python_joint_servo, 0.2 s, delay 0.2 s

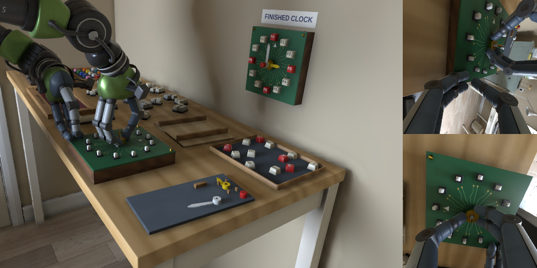R joints -18 -2 80 14 -39 158, 468 -74 866, 0 0 -100, -84 -54 1, 13, tips 0 -14 142, 12 16 145, -12 16 145. L joints -15 -10 66 105 -58 54, 377 -32 870, 23 -65 -72, 25 -68 69, 4, tips 0 11 145, 12 -10 147, -12 -10 147. Torso joints 838. Base. Camera 395 -709 1129, 35 86 -37, 93 -35 6
right.servo_j([-0.320, -0.043, 1.388, 0.252, -0.682, 2.750])
right.gripper.move(0.013)
right.move_thumb(0.000, -0.014, 0.142)
right.move_index(0.012, 0.016, 0.145)
right.move_middle(-0.012, 0.016, 0.145)
left.servo_j([-0.259, -0.177, 1.160, 1.838, -1.009, 0.942])
left.gripper.move(0.004)
left.move_thumb(0.000, 0.011, 0.145)
left.move_index(0.012, -0.010, 0.147)
left.move_middle(-0.012, -0.010, 0.147)
torso.move(0.838)
base.move(0.000, 0.000, 0.000)

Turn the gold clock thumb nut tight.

right.servo_j([-0.295, -0.033, 1.385, 0.384, -0.738, 2.530])
right.gripper.move(0.000)
right.move_thumb(0.000, -0.008, 0.139)
right.move_index(0.012, 0.010, 0.143)
right.move_middle(-0.012, 0.011, 0.143)
left.servo_j([-0.261, -0.165, 1.125, 1.857, -1.017, 0.913])
left.gripper.move(0.013)
left.move_index(0.012, -0.018, 0.149)
left.move_middle(-0.012, -0.020, 0.150)
